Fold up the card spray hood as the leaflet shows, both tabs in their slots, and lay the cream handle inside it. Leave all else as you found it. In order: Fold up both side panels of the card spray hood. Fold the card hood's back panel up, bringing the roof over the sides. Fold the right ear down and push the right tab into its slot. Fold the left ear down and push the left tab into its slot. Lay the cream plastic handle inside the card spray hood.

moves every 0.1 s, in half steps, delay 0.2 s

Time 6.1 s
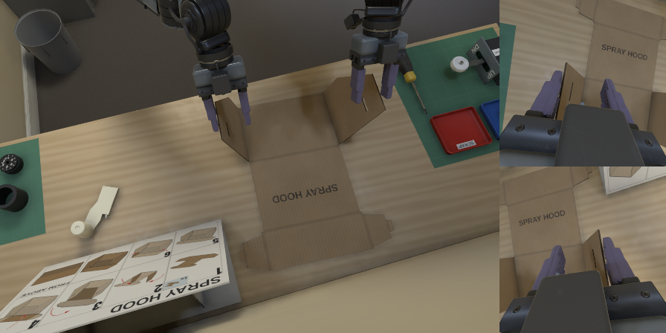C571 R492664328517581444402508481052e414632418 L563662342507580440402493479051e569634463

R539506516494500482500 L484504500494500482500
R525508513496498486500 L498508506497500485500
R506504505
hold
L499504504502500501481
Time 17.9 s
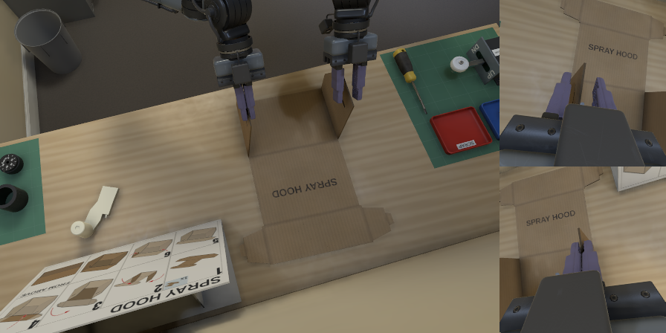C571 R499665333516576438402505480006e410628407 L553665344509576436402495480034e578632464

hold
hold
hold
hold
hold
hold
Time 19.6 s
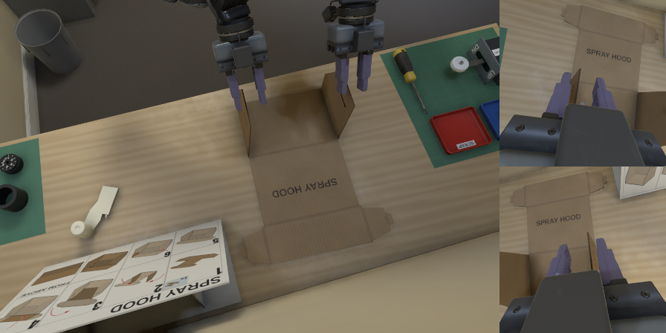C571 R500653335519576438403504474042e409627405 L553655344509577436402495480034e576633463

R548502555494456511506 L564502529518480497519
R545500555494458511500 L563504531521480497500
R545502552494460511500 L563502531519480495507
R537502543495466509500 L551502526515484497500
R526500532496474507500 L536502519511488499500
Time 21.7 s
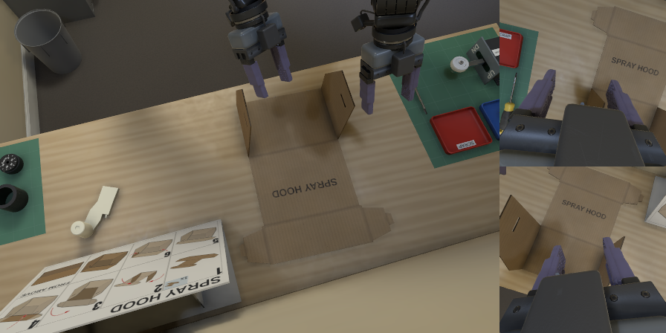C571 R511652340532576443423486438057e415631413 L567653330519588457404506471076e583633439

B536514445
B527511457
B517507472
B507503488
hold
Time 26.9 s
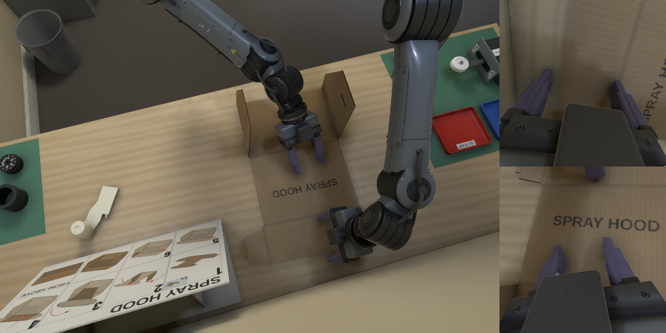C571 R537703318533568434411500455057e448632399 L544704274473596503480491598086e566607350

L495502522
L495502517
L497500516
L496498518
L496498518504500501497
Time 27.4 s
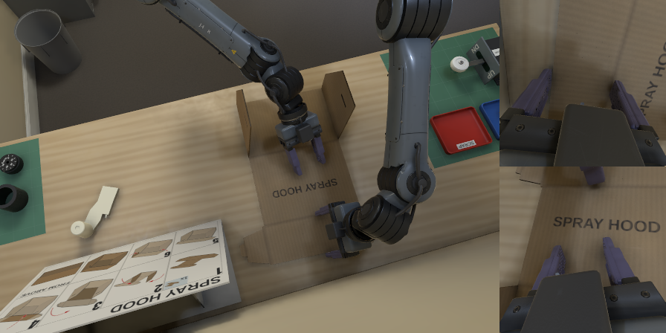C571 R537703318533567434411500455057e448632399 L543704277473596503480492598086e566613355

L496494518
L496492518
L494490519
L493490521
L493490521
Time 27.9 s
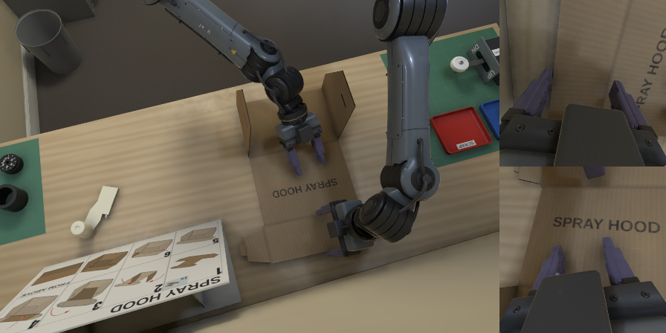C571 R537703317533567434411500455057e448632399 L543701277473596502480492598085e566615358

L495490522
L495492523
L495494522
L495496522
L495502517
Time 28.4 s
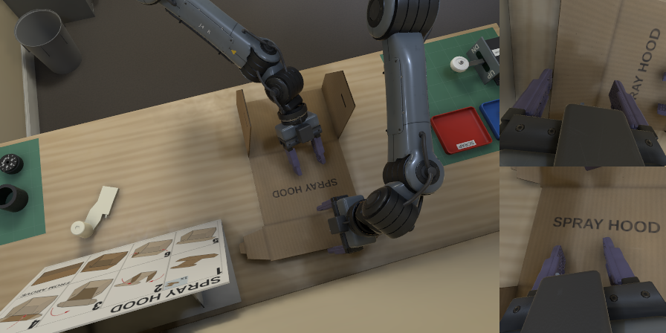C571 R537703317533567434411500455057e448632399 L543696278473596502480492598085e565618361

L495512509
L498522499
L501528492
L502530488
L502530488
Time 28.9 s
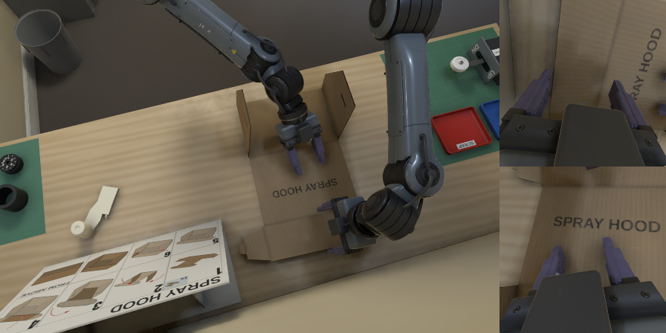C571 R537703318533567434411500455057e448632399 L543697277473596503480491598084e565617359

L502530492
L501522503
L499512510
R482546515 L497506516
L495504517
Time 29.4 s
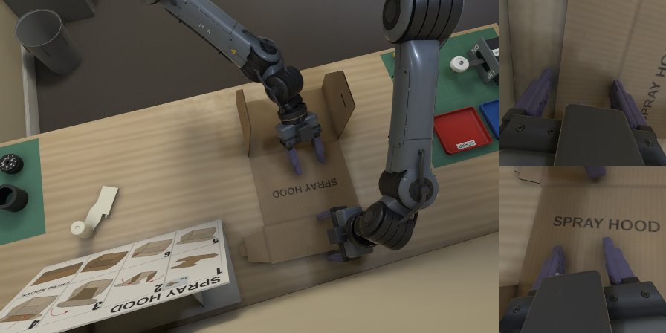C571 R537703318533567434411500455057e448632399 L544704275472596504480490597084e566608350

L495502515
L496500513
L497494516
L496486518
L496478520
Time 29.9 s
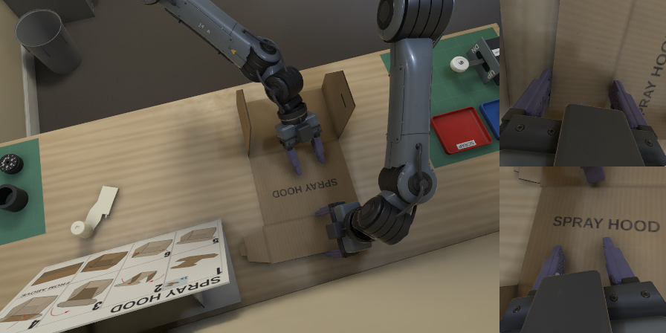C571 R537703318533567434411500455057e448632399 L543703277473596503480491597084e566612354

L495474522
L495472523
L493468527
L493468529
L495472530
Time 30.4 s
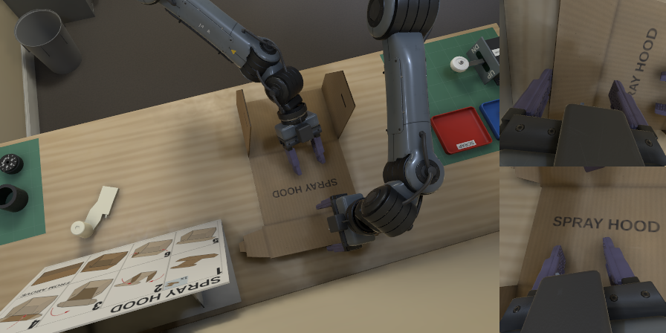C571 R537703318533567434411500455057e448632399 L542695280473596503480491597084e565618361

L496474532500500500500
L500478534
L507488538498500499500
L513496540498500499487
L515504538498500499500
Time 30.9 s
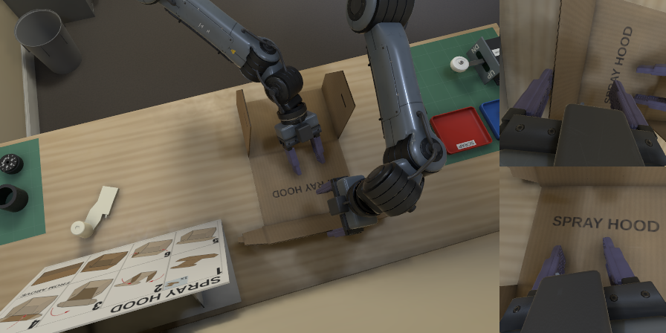C571 R536703318533567434411500455057e448632399 L542687287473596502480492598084e558623369

L515512532499500497468
L513514525497500497500
L507514517494500498460
L504510508496500499471
L503506499500500500461
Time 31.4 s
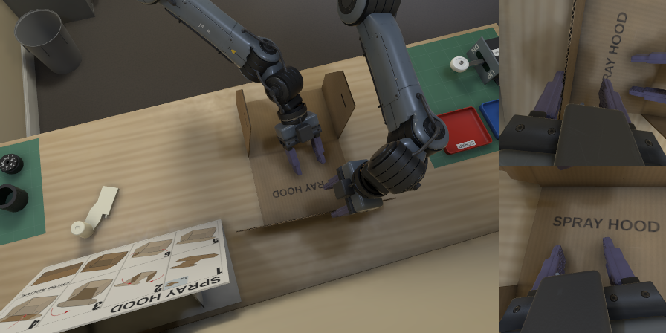C571 R537703318533567434411500455057e448632399 L545687293474597497480498598046e556628377

L502506492500500500500
L504506489
L504506493
L503506497
L503506499500500500500
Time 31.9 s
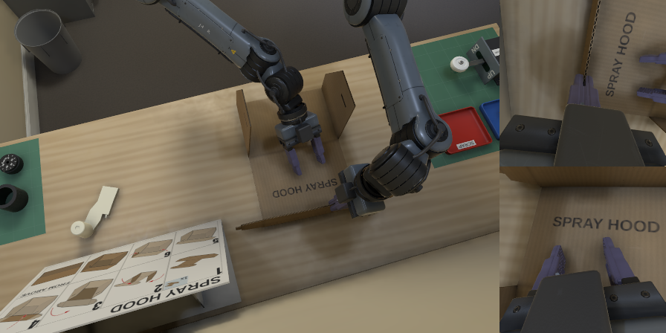C571 R537703318533567434411500455057e448632399 L546688290475597494480501598002e559628377

hold
hold
R491520510
R495496509
R495480517
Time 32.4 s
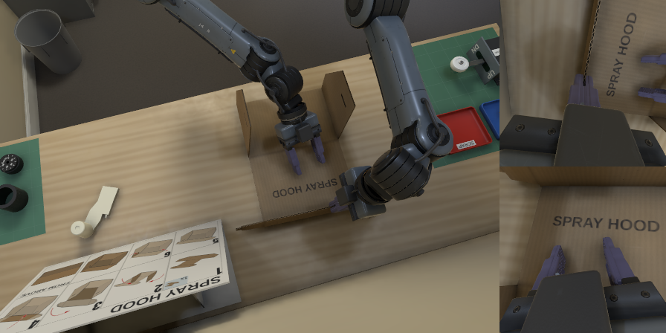C571 R536703318533568434411500455057e448632399 L546688289474597496480499598002e559627375

R492470531502498501500
R481480561502496501500e448506523
R473492579500494500500e440506531
R469500589500494500500e441504540
R469502591500494500500e447502542
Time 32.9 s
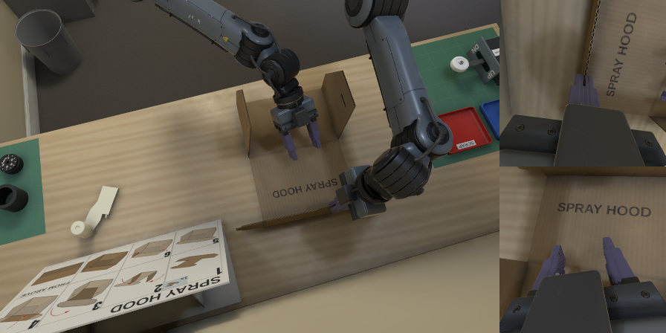C571 R533698328533571437412500453057e441633402 L546688289474597495480500598002e559627375

R468502588500494500500e447500540
R462504585500494500500e446496537
R455508580500494500500e442492536
R448512570500494500500
R453518550500494500500
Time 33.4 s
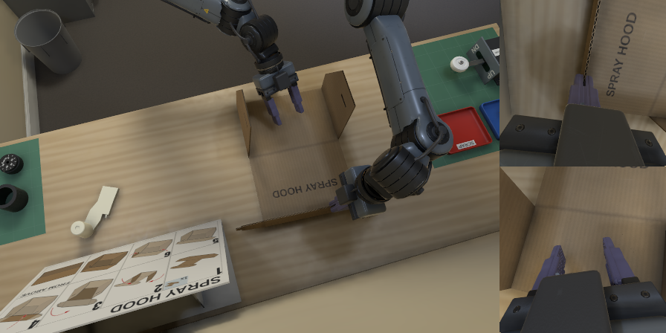C571 R523698352537571440415500448057e425633413 L546688289474597495480500598002e559627375

R463524530500496500500 L501504503498500499500
R481520513 L500498506489500496500
R494512504 L500490515477500495500
R502508501 L499482523463500490500
R500508500 L498478527453500489500
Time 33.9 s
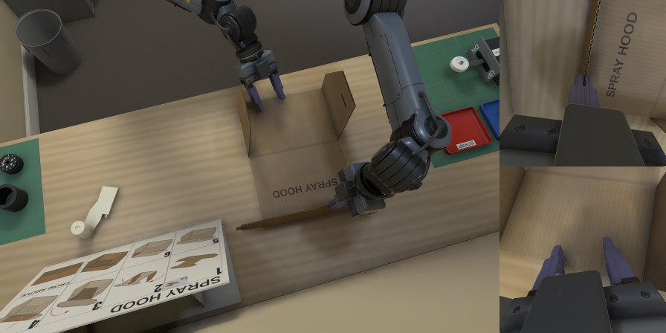C571 R514703362539571441417500445057e414631419 L546687290476596489479506598002e559628378

L493470534449500488500
L490458537449502488500
L487448540453502489500
L488446544459502491500e628466560
L486448550463502492500e607460539
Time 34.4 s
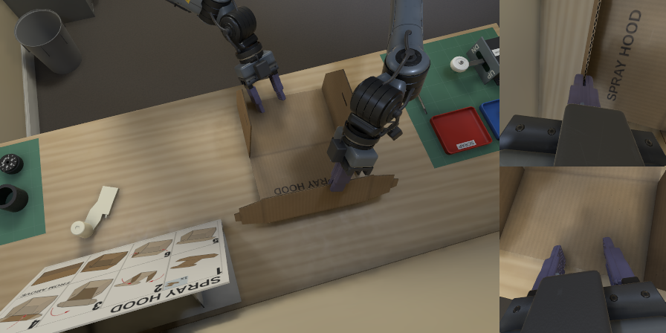C571 R514703362539570441417500445057e415631419 L545678299484585449481548586002e583635407

L485454554466502493500e573466534
L485456560466502493500e530482545
R500508500 L483458568466502493500e505492556
L482462576464502493500e496496564
R500508500500498500500 L483466579464500493500
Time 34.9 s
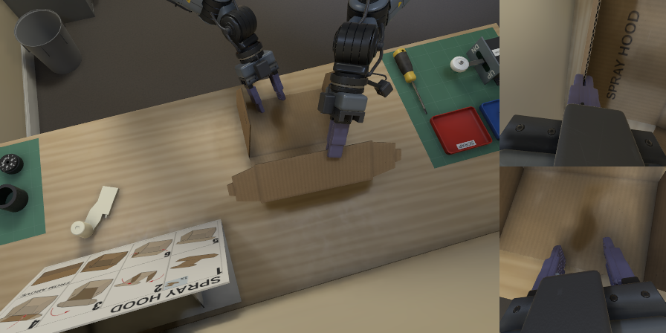C571 R514703362539571441416500445057e415631420 L542665311489566425486573567002e606627419

L485474581464500493500
L485482579466500493500
L486490577468500494500
L485500573468500494500
L488508565469500492500
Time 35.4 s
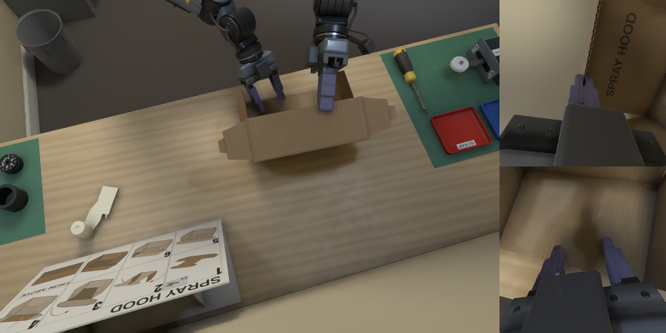C571 R514703362540570441417500444057e414631420 L537657334493536407492593537002e604624438

L489512555469500492500
L492516544469500492500
L494518532471500493500
L495516522477500495500
L498510514
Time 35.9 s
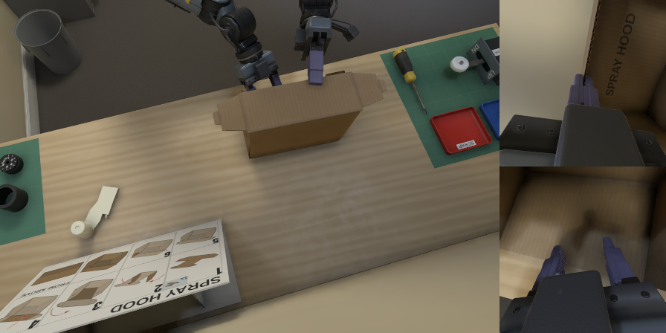C571 R514703362540570441417500444057e414631419 L534659350495508400498600508002e600623447

L499504508
L500502506500500500500
hold
hold
R489494522502500501490
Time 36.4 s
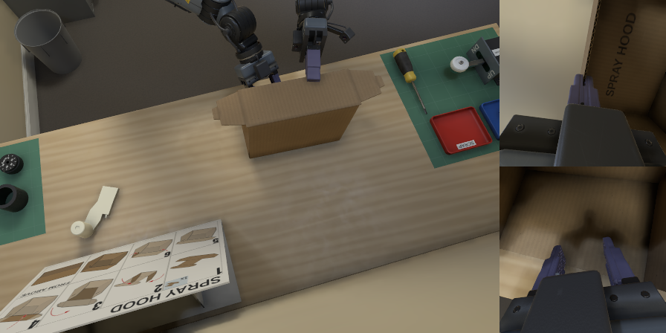C571 R514703362540570441417500444057e414631419 L534660352495499400500600499002e596624448

R477478545499500502476
R462458559494498506500
R451448556488496511470
R438446535477494520500e464480522
R432448514467490529490
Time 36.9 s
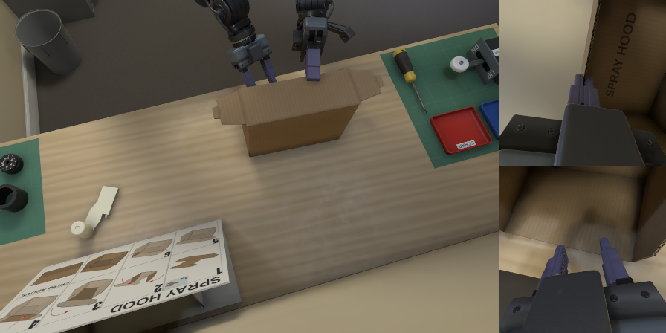C571 R508696372538570439418496443041e409629424 L534661353494500400500600500002e597624448

R434452496464488533500
R437456488462488532500
R438458482462488532500
R442460479462490534497
R447460477462490534500e482488517
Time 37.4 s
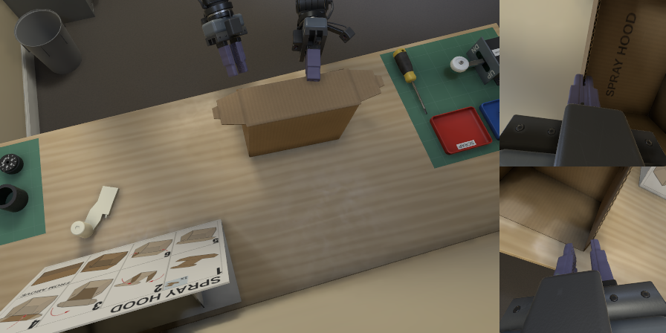C571 R492684374529560425428462442024e400624429 L534661353494500400500600500002e597623448

R455460475462488532500e481488527
R462462469464488533500e484488524
R470462463464488533500e490490518
R480462456462488532500
R492464451462488532497
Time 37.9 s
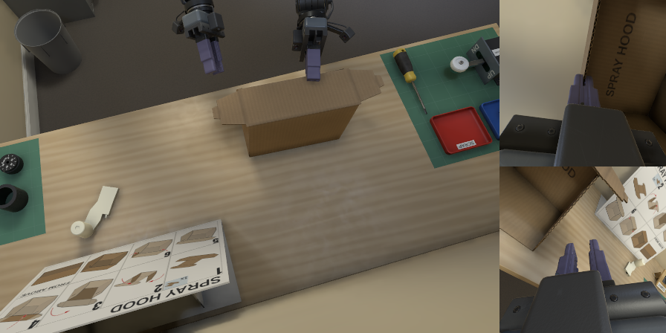C571 R478673367523539411453424455021e395621434 L534661353495500400500600500002e597624448

R504464440463490530500
R513466439466490529500
R514474450473490525500
R509482465479492519500
R506490481489496509500
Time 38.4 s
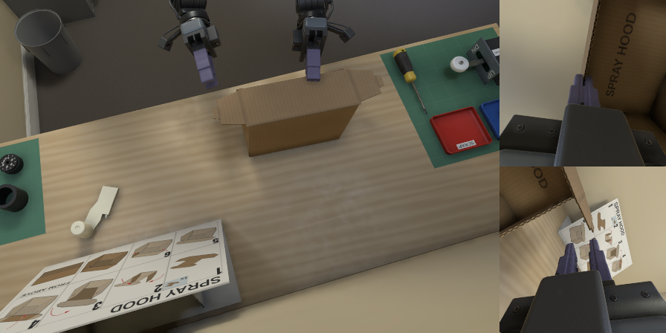C571 R478662351525512404485402484018e396621429 L534661353495500400500600500002e596624448

hold
hold
hold
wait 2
R507502471501500498500
R516504444502498492500
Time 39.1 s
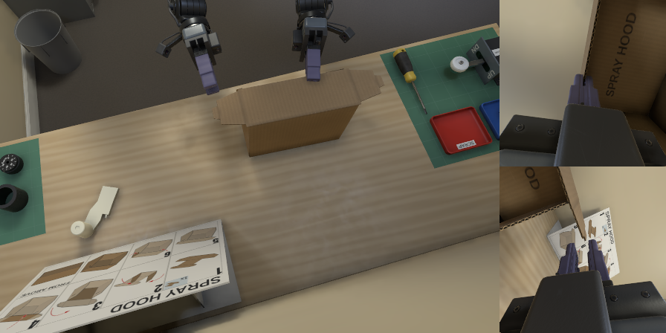C571 R479661348527507404491401491018e396622426 L534661353495500400500600500002e596624448

R517502434504500487500
R513504445507502477500e516508469
R511504466513502460500
R509506486518504443500
R504508499520506431500
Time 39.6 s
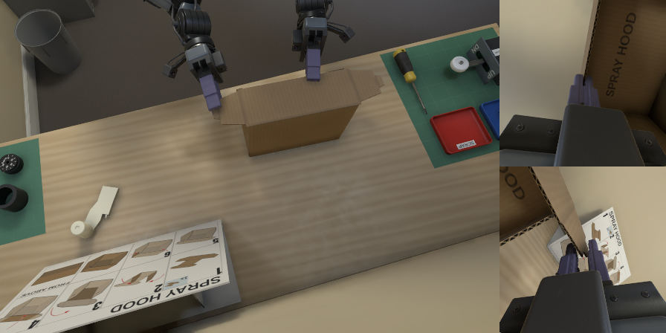C571 R482662334528507404477404487018e400624420 L534661352495500400500600500002e596624448

R504510501521504427500
R501510503521504427500e506504514
R503508503521506427500e508506513
R505510504522506425500e510508516
R510508503524504426500
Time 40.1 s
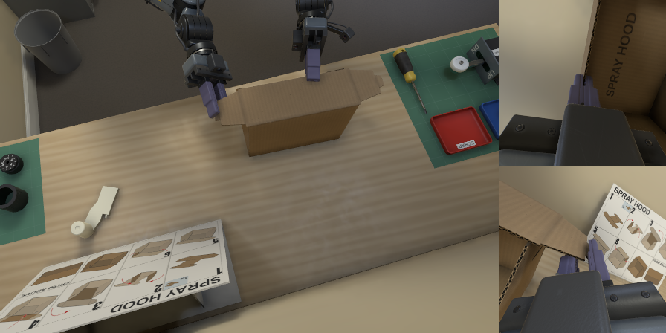C571 R483664334528507404427436474019e402625423 L534661353494500400500600500002e597623448

R511506504521504433500
R515504505516504442500
R517504505513502458500
R517502505508500475500
R511500504504500489500
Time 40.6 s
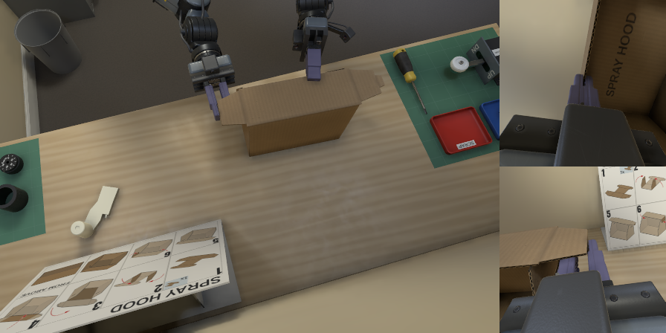C571 R486666334527507404404502473018e406628428 L534661353495500400499600500002e597624448

R507498504500498500500
R497500501495496523500
R488502498488494544500
R482506496482494562500e482488477
R478506495479494573500e481488475
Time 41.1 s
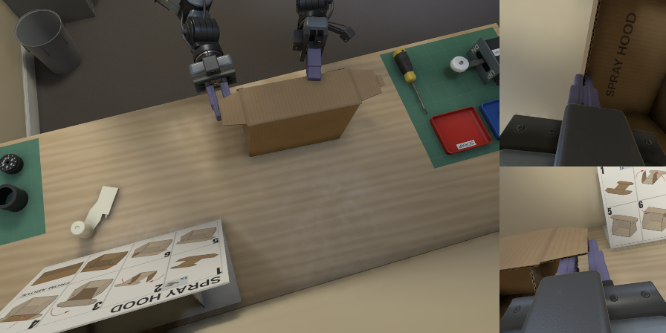C571 R486666334527507404404499473019e407628428 L534661353495500400500600500002e597624449

R475504494478494575500e479488479
R471502493478494575500e477486480
R471496493478494575500e474484481
R471486491478496575500e474482481
R477478495478496575500e474482483
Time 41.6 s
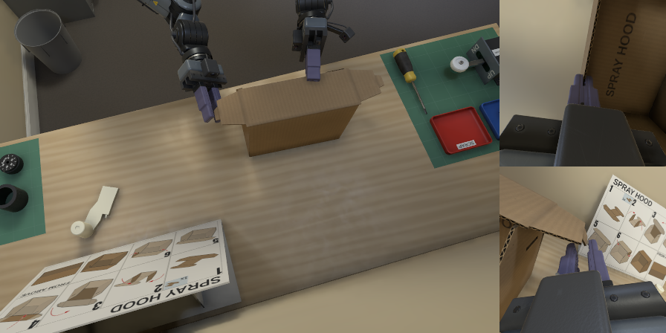C571 R479667333528507404429434474018e401625423 L534661353495500400500600500002e596624448

R485474495478496575500e480484483
R499472491473504571500
R512474489470510562500
R521484494480508538500
R520494502
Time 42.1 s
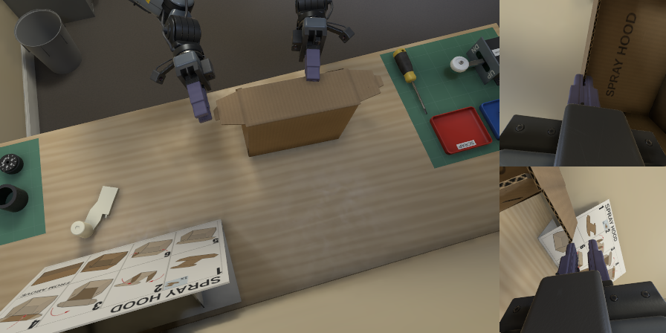C571 R475661331524503403489401494018e397622418 L533661353495500400500600500002e596623448

R520500504499502502500
R520502504
R517502505
R515502505500500500482
hold
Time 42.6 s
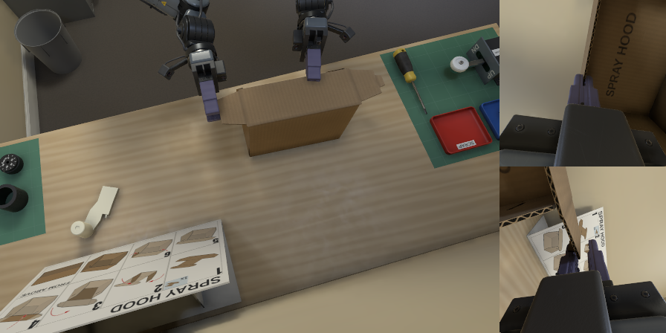C571 R480660331521500402500400500018e404626418 L534661353495500400500600500002e596623448

hold
hold
hold
hold
R502502501
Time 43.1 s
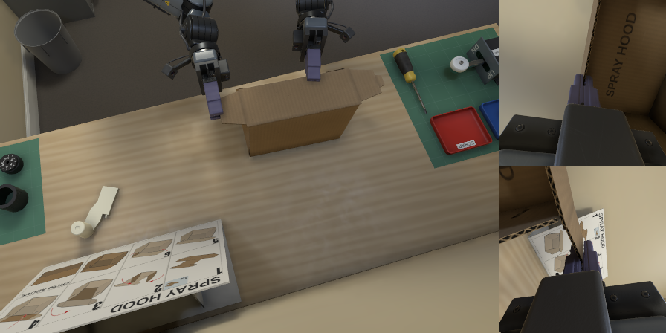C571 R482660331520500402501400500006e405626418 L534661353495500400500600500002e596623448

R502504501
R502504501
R501504503
R501506503
hold
R502502501500498500500
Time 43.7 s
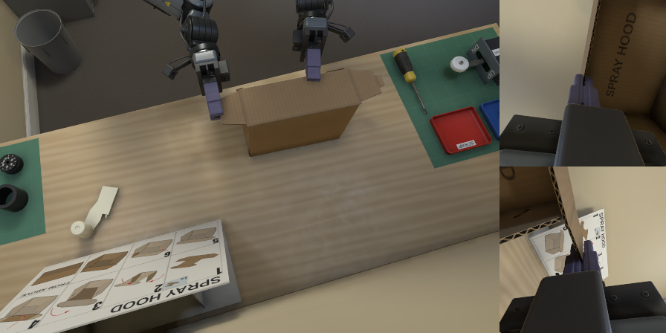C571 R482660331521500402500400500006e406627418 L534661353495500400500600500002e596623448

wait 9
R502500501500498500540
R502500501500498500540
R501500503500500500540
R501500503500500500540
R502500501500498500540 L498500499
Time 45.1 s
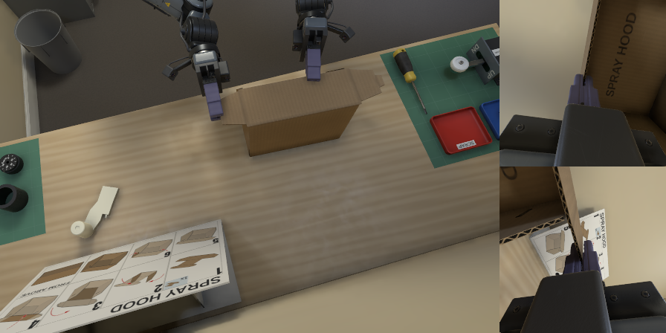C571 R482661331521500402500400500006e406627418 L534661353495500400500600500002e596624448

R500500500498500499533
R498500499
R500500500500500500500
R500502500500496500500
R504510506501486504500
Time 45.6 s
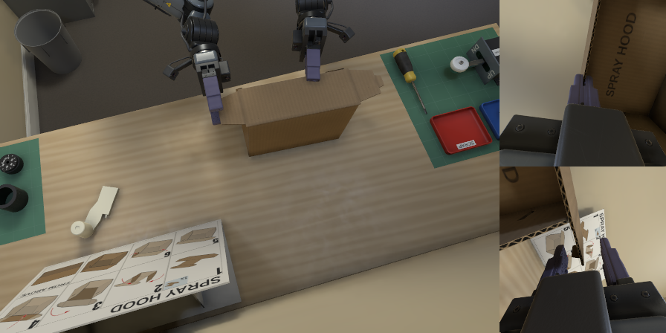C571 R482661332521500402500400500049e406627418 L534661353495500400500600500002e596624448

R508520513499474508500
R506526508499468508500
R502528501499468510500e462470469
R503528497499468510500
R505526497501468509500
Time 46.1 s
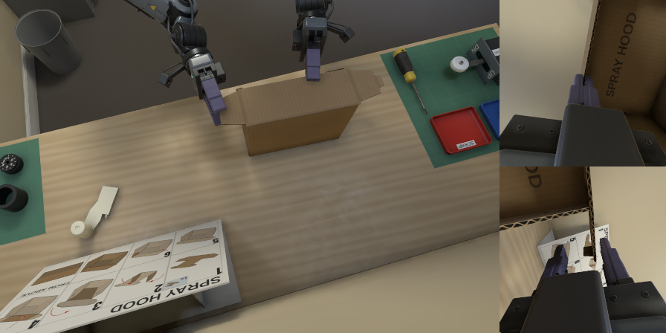C571 R484666333539501408505400501049e400623416 L534661353494500400500600500002e596624448

R509526499503468509500
R512528502503470511500
R514524502501480511500
R515520505499494508500
R517514505500500506500
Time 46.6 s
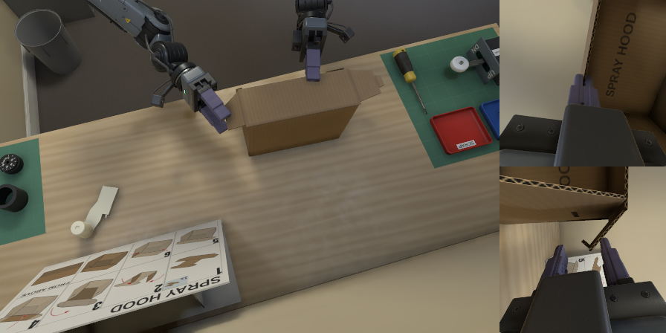C571 R486672333562505422513401503049e393616408 L534661352495500400500600500002e596624448

R517510505
R516504503
R516504503
R512502502
R512500502
